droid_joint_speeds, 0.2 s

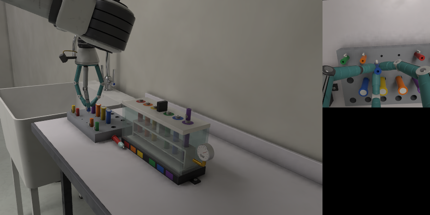R joints 64 43 -80 119 70 -92 32, 493 -130 111, 1 0 -100, 74 67 0, 6, tips 0 -8 198, 10 6 199, -8 4 199. Torso joints 485. Base. Camera -109 -895 411, 77 56 -30, 60 -80 5

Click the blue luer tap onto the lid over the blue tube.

[0.21, 0.41, 0.19, 0.17, 0.36, -0.11, -0.25, 0.98, 0.000, 0.000, 0.000, 0.000, 0.000, 0.000, 0.000, 0.000, 0.000, -0.004, 0.000, 0.000, 0.00]
